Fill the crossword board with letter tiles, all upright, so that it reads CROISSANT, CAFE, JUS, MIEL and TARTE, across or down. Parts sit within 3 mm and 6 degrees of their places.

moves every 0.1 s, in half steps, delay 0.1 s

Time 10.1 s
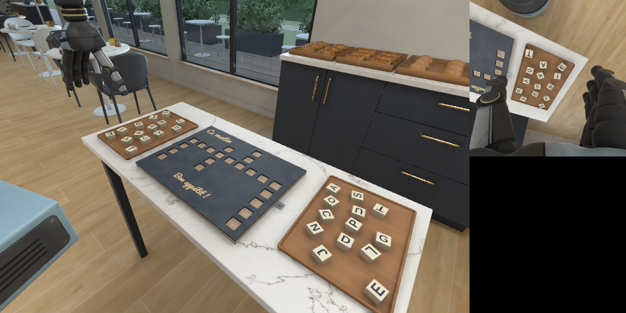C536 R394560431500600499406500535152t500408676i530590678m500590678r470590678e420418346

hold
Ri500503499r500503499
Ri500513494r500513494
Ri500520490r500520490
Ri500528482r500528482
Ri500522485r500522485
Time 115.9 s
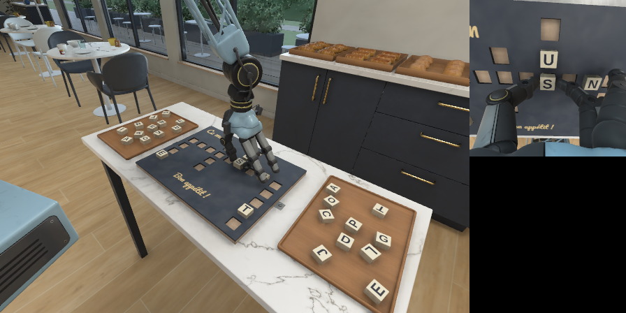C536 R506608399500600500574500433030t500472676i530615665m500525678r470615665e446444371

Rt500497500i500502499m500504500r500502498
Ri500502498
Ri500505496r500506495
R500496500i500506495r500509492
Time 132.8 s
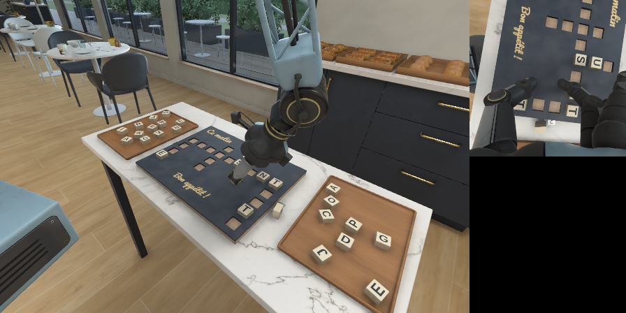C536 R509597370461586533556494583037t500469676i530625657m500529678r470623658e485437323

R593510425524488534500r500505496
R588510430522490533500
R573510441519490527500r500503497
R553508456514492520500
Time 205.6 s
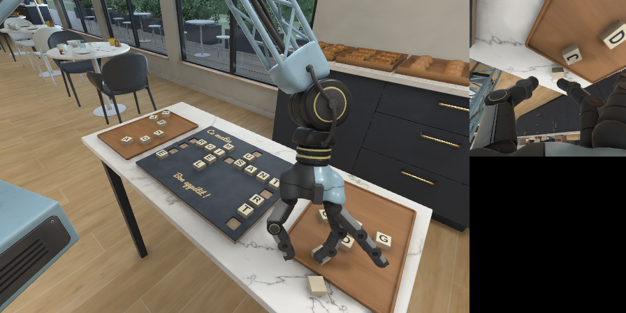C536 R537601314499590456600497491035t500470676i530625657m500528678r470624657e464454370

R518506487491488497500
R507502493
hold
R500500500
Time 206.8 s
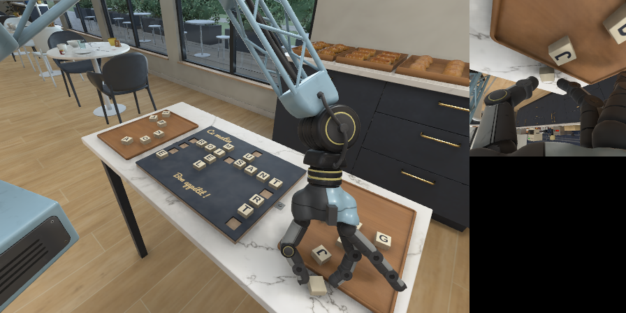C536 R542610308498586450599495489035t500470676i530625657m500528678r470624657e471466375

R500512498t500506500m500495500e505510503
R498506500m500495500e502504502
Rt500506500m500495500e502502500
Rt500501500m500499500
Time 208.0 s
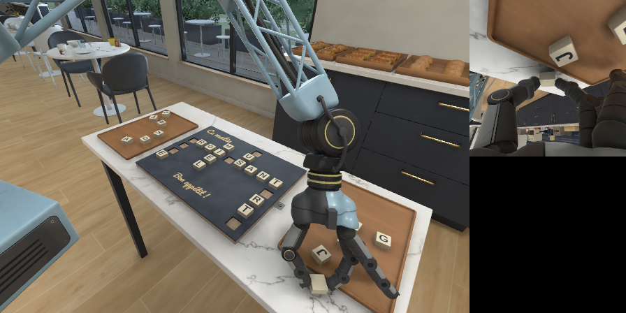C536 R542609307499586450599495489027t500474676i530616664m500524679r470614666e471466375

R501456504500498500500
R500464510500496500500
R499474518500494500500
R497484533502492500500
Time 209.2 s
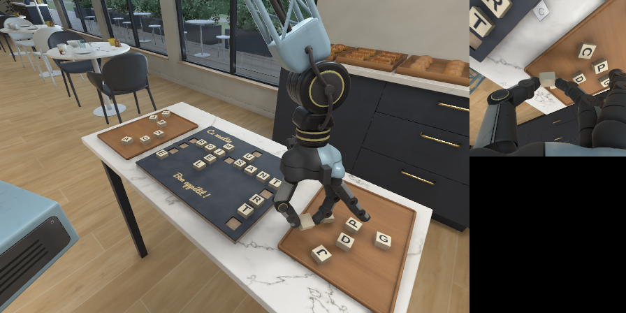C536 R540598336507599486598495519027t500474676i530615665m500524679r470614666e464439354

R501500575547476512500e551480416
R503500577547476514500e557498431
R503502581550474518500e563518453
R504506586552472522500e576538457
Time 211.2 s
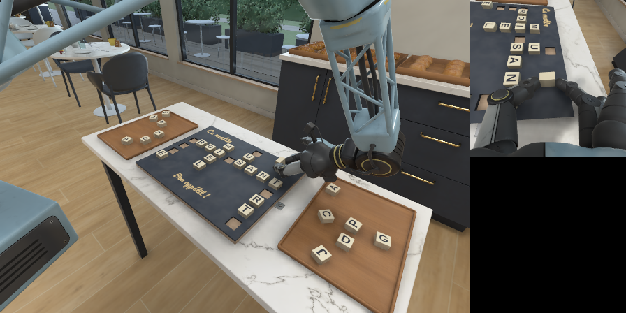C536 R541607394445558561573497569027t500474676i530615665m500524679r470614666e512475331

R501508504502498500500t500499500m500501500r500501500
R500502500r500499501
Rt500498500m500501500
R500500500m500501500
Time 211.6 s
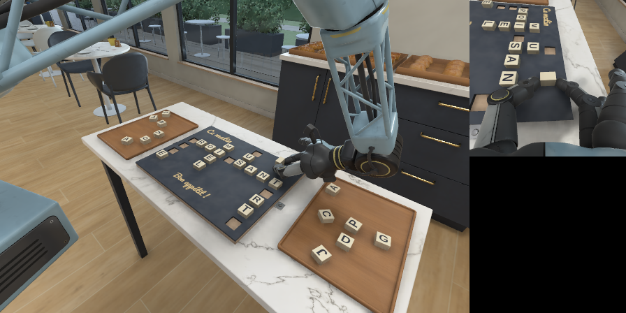C536 R541608395444557560571497570029t500473676i530615665m500525679r470615665e513478332

R502498498t500496500m500503500
R503488495t500493500i500503498m500505500r500504497e493490505
R505476493t500494500i500506495m500504499r500507494e490482502
R507464493t500498500i500508494m500502499r500508493
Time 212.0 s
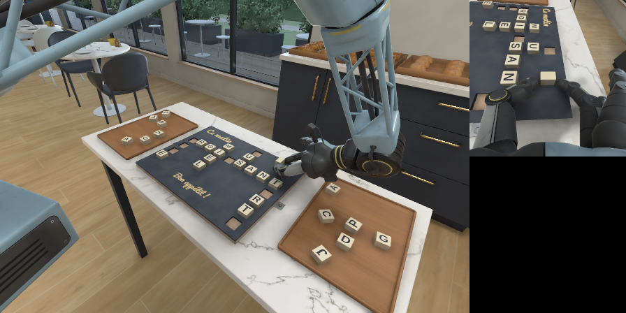C536 R541607395444557560571496570036t500469676i530616664m500529679r470616665e512477332

R509462490498500498500i500507495
R503472495495500495500
R497482505490500490500i500502499r500508493
R493488507481500481500
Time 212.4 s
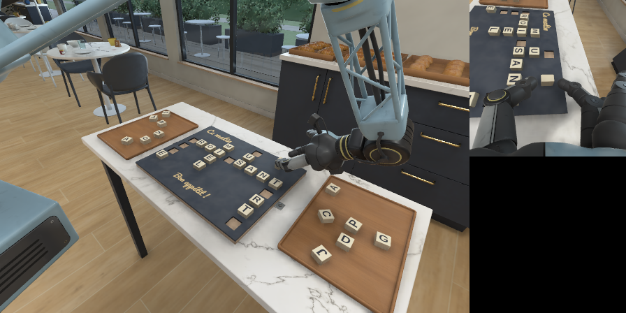C536 R543601393445559559571496570039t500468676i530624657m500530678r470618663e509471331

R491488508471500470500r500505496
R488486512465500463500r500502498e419422548
R486486515463500460500e411424548
R486488513460498458500r500501499e410428544
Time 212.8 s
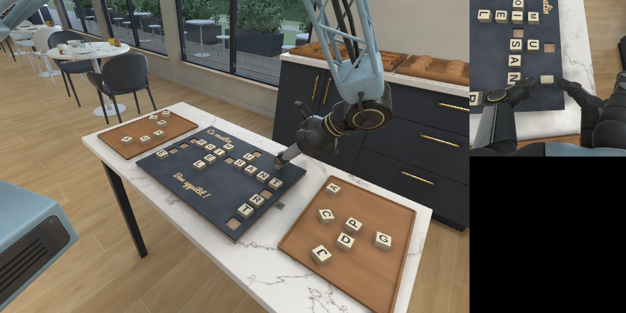C536 R541599395461581544571495570038t500468676i530624657m500530678r470624658e497458339

R486490515456498455500e408436546
R487490516458500454500e407450552
R487494516465500459500e414470557
R488496514468498467500e419484560
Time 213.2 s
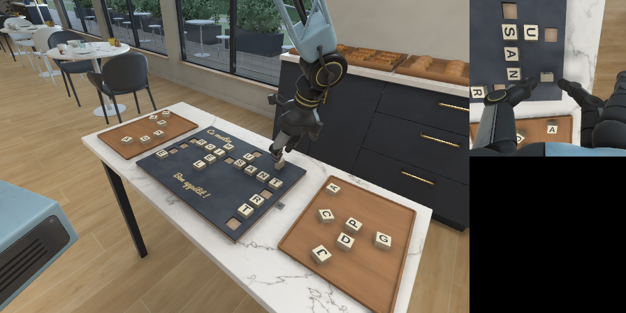C536 R538598397489598518569494572038t500468676i530624657m500530678r470625657e479445348

R490498512470498469500e422496566
R490498512470500469500e419502571
R488500512470500469500e415512575
R490502512470500469500e414522577
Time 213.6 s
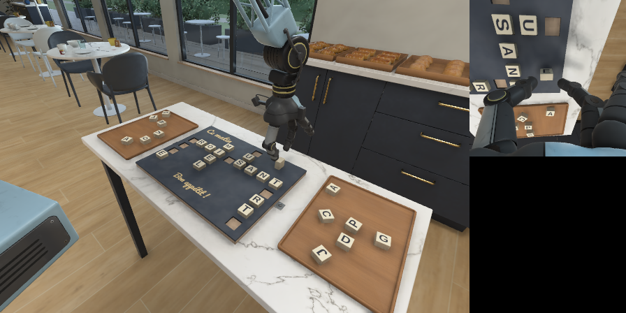C536 R537597399511599498568494573038t500468676i530624657m500530678r470625657e463443360

R488504512470500469500e412530580
R488504512468500467500e410540582
R490504512471498470500e418546577
R493508509478498477500e431544562
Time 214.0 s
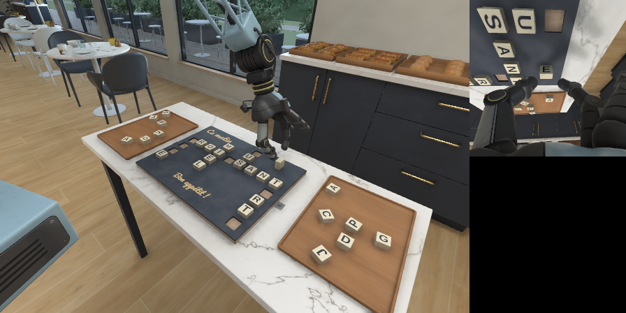C536 R535598400532592477567495574038t500468676i530624657m500530678r470625657e446448375

R497506505487500484500e452534543
hold
hold
R500500500498500500500
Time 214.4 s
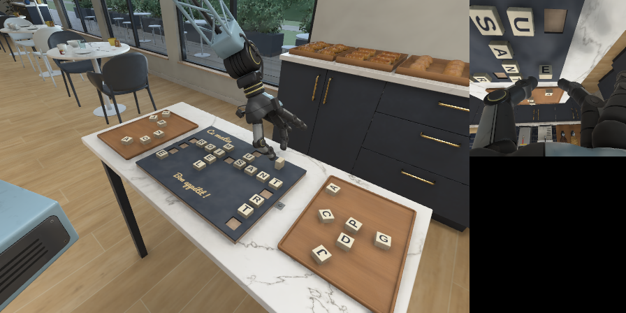C536 R534599401540587471566495575038t500468676i530624657m500530678r470625657e436455384

R500500500
hold
R499506496500496500500
R497520494500492500500
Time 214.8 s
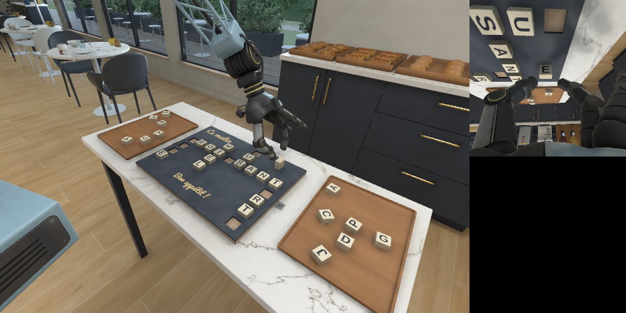C536 R534599401540587470566495575038t500468676i530624657m500530678r470625657e436455384

R497530494500490500500
R501530496
R503526495
R504520497
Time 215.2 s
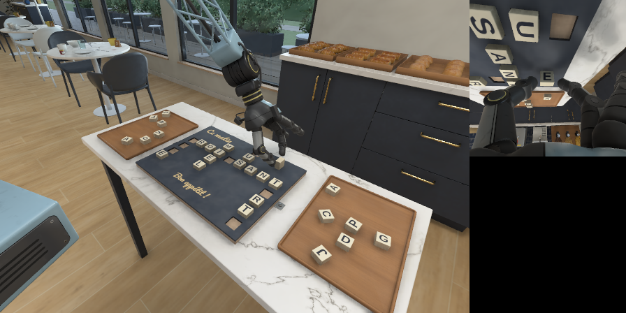C536 R534605400542587472562496578038t500468676i530624657m500530678r470625657e437457386

R504514499t500504500m500497500
R502508500t500506500m500495500
Rm500495500
Rt500506500m500495500
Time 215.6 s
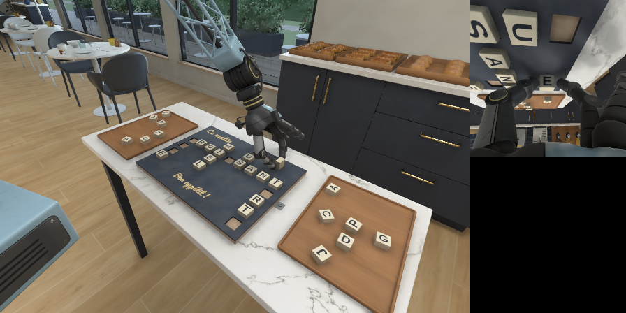C536 R535607400542587472562495578032t500472676i530624657m500527678r470625657e438460387

Rt500506500m500495500
Rt500501500m500499500
Rt500502499i500498502m500496499r500497502
Ri500495505m500496498r500495504
R500496498t500504498i500493506m500494498r500494505
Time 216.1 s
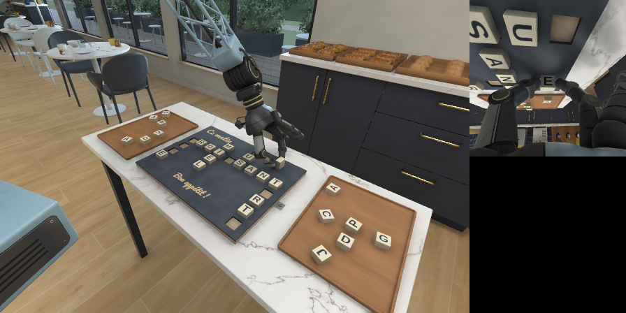C536 R535607400542587472562495578027t500474676i530624658m500525679r470623658e438460387

R500494498502500502500t500504499i500495504r500494505
R502492498505500505500
R504492497508500511500i500498502m500495499r500496503
R503490495513500516500i500497502
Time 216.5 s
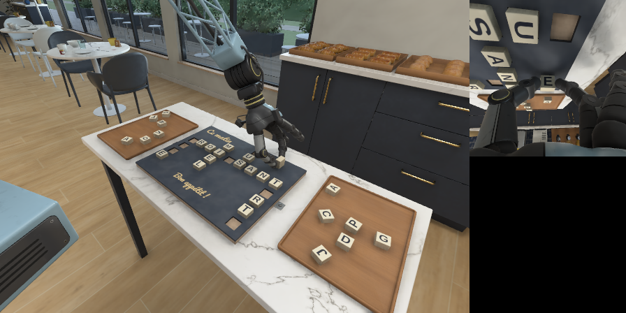C536 R535606400539588474562495578026t500475676i530618663m500524678r470617663e439458385

R505490493518500523500
R507490493523500527500i500500499e584458423
R509492492525500528500i500499500e582466423
R505494495525502530500e584474421
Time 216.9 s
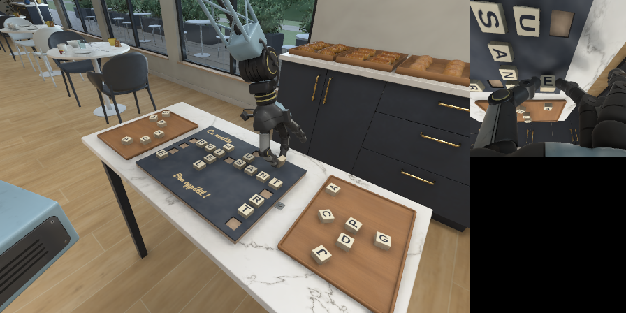C536 R536604399525596486563495578026t500475676i530615664m500525678r470615665e453450373

R507494495525502530500e584482421
R509498492525500528500e582490423
R509498492527500530500e582498423
R507498493528500534500e581506425
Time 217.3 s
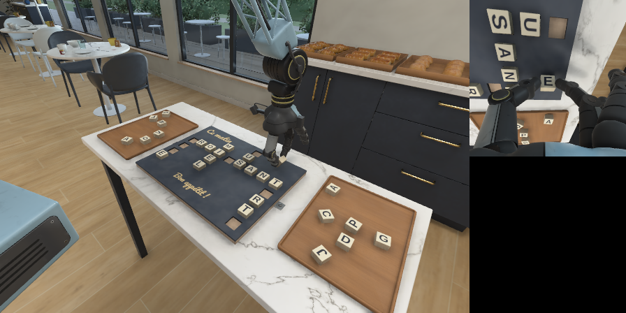C536 R536604398504600503564495577026t500475676i530614665m500525678r470615665e469446358

R509502490531500537500e582520431
R510506490536500543500e585534439
R510506490538502544500e585550449
R511510492540502546500e589562448
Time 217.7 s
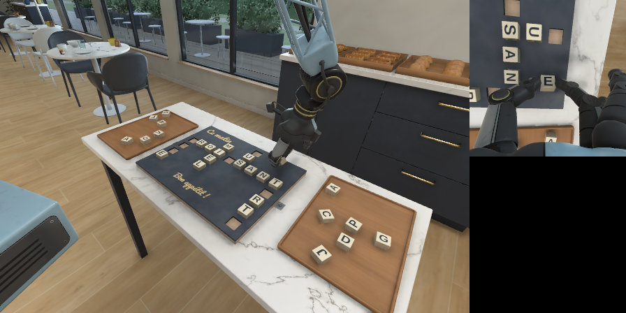C536 R537604397477594525565495576026t500475676i530614665m500524678r470615665e486449345

R509512492538500544500
R509514492535500541500
R507514493533502537500
R505514495528502532500
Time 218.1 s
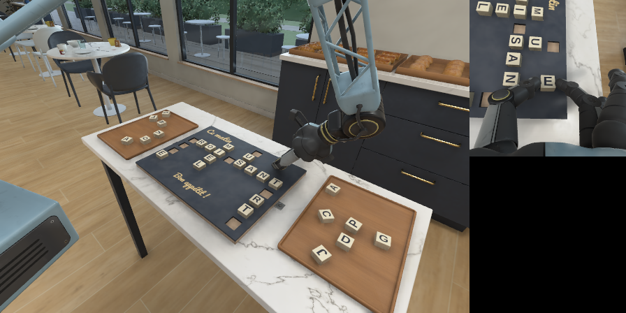C536 R539605396452574547567496574026t500475676i530614665m500524678r470615665e503463334

R503512495522500525500
R502512498515500518500
R500512498510502510500t500502499m500497499
R500510500t500501500m500499500
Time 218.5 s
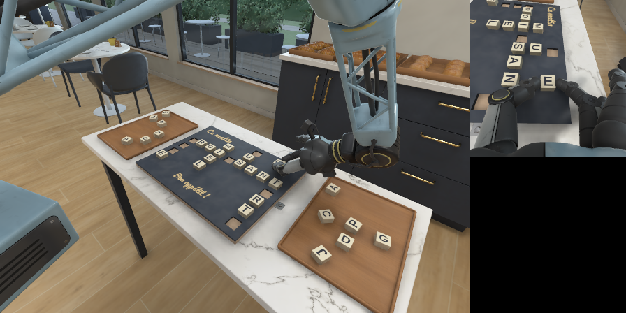C536 R540607396442559556567497574026t500475676i530614665m500525678r470615665e514476326

R500506500t500499500m500501500
hold
Rt500499500m500501500
R500500498t500498500m500501500
R502496498t500495500m500504500
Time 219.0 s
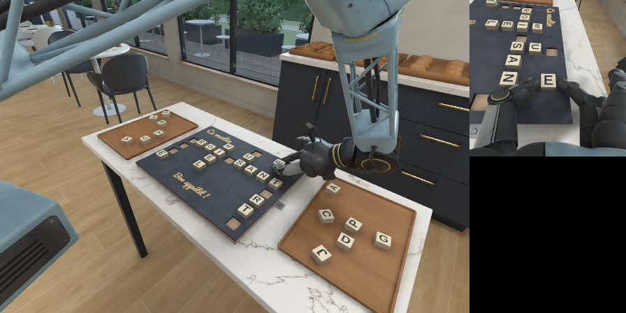C536 R540608396441557557568496573029t500474676i530614665m500526679r470615665e516478324

R503484495t500492500i500504497m500505500r500504497
R505472493t500494500i500507495m500503500r500507495
R507464493t500497500i500508495r500508494
R509464492498500498500i500506495r500506495
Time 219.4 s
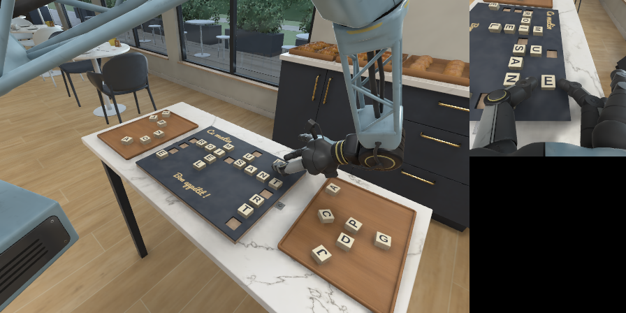C536 R540604395442557557568496573039t500468676i530619662m500530679r470620661e515476324

R504474497493498495500t500501500i500504497
R496486503487498486500
R493490507478498475500r500502498
R491490508468498467500
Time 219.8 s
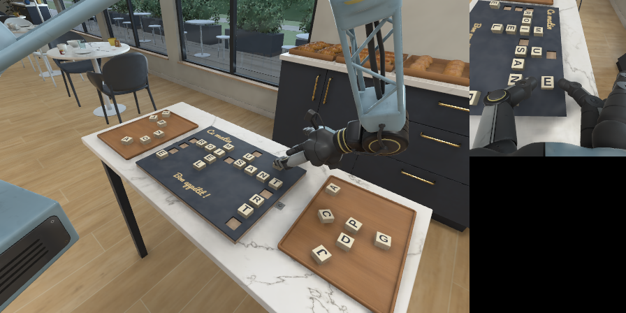C536 R541600394446565553567497574039t500468676i530625657m500530679r470622659e511469325

R490490512461498460500e417420561
R488494512458498454500r500503497e417424549
R488496512455498453500e418432544
R488498512456498455500e418448554
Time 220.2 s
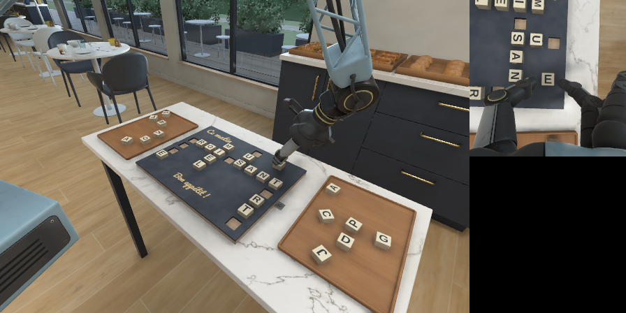C536 R539600396468590531566498575039t500468676i530624657m500530679r470622659e496454335

R489500516460498458500e420464564
R490502514467498463500e426478567
R491504510475498472500e438490563
R495504507483498481500
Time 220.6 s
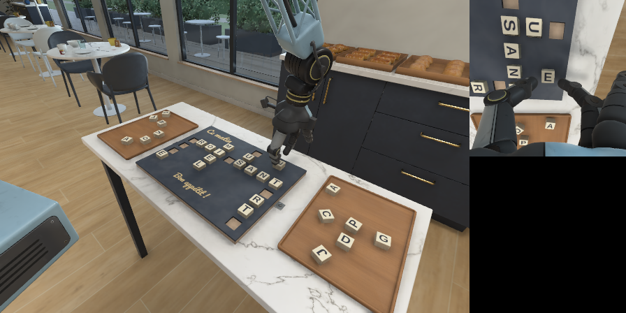C536 R538600397494600506565499576039t500468676i530624657m500530679r470622659e481446346

hold
hold
hold
hold
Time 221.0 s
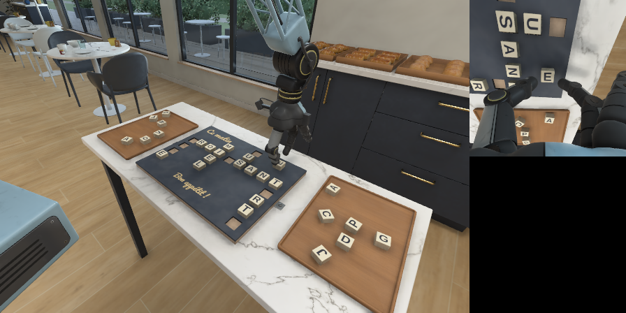C536 R537601398500600500564500576039t500468676i530624657m500530679r470622659e475446353

hold
R500514500
R498526500
R498530502500498500500
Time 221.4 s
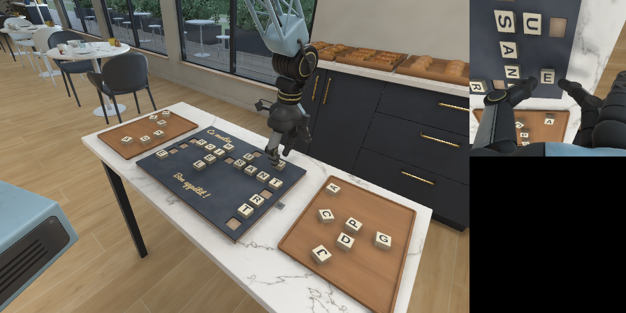C536 R537603398500600500564500577039t500468676i530624657m500530679r470622659e475446353

R498524502t500502500m500497500r500503498
R500518500t500506500m500494500
R500510500m500494500
Rt500506500m500494500
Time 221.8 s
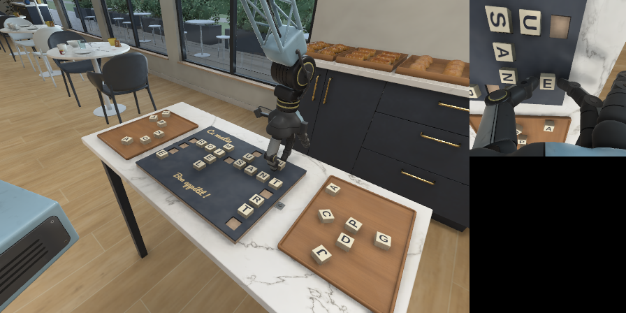C536 R537608398500600500564500577033t500471676i530624657m500527679r470624658e477449355

Rt500506500m500493500
Rt500501500m500497499
Rt500502499i500498501m500495498r500497503
Ri500497503r500494505
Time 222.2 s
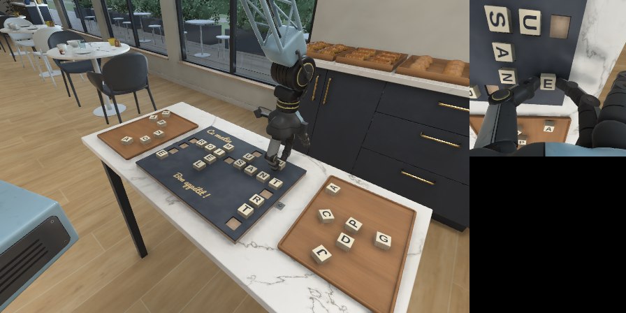C536 R537608398500600500564500577027t500474677i530624657m500524679r470625657e477449355

R500496500i500496503m500496498r500493506
R500488498i500494505r500494505
R497478494500504500500i500495504r500495504
R492474487500510500500i500495504
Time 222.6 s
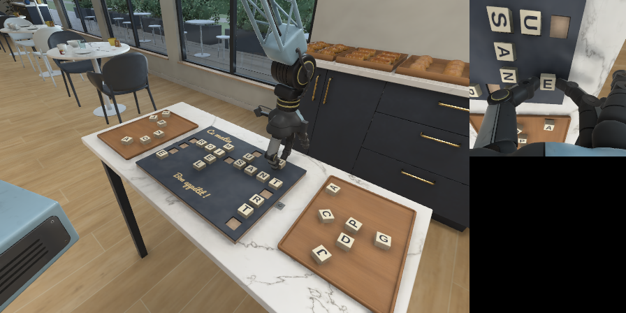C536 R537606398500600500564500577027t500474676i530619662m500524678r470618663e477449355

R481472473500522500500
R472472456500536500500
R458476434500554500500
R448484418500568500500
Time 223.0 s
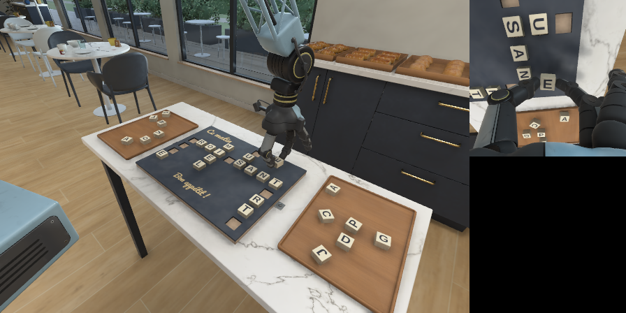C536 R532600391500600500578499562027t500474676i530615665m500524678r470615665e472443352

R440492407500576500500
R437498401500580502500
R435502402498580502500
R436506399498580502500
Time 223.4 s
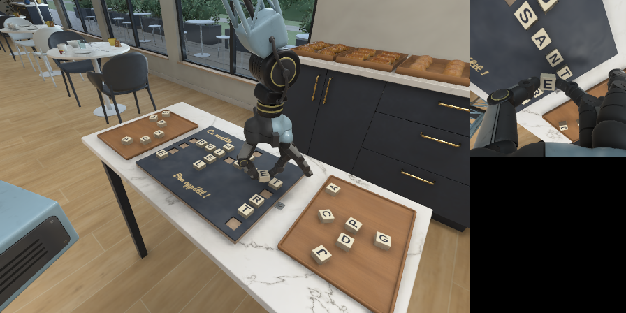C536 R520599371500600501600500509027t500474676i530615665m500524678r470615665e462433347

R437510403498578500500
R439514405498576500500
R448516420500564500500
R459518436500550502500
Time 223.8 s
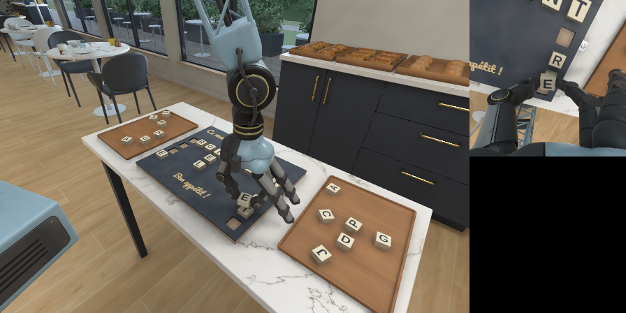C536 R506601350500600500589500454027t500474676i530615665m500524678r470615665e457428343

R472514456498534502500
R482510475498522500500
R490504490
hold
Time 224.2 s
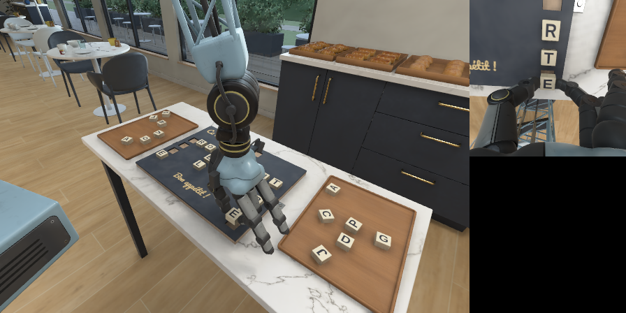C536 R501604342500600500575500434027t500474676i530615665m500524678r470615665e459427340

hold
hold
R500508502
R499518504m500498499
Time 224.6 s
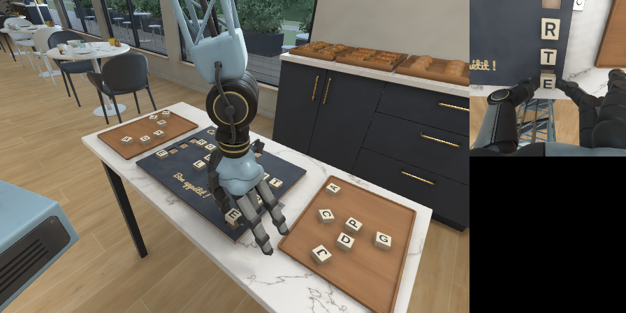C536 R501604342500600500575500434027t500474676i530615665m500524678r470615665e459427340

R499522504t500501500m500499500
R500518502t500499500m500501500
R500510500
R500506500t500498500m500501500
